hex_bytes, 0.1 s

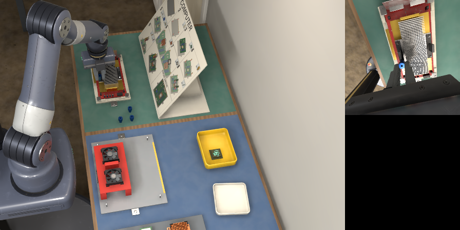R -186 1391 1201, 0 100 0, 96 0 28, 13. Base. Camera 2269, 5 80 60, 100 -6 0

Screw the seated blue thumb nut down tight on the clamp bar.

8077EF8007FF800AE6E99800800800
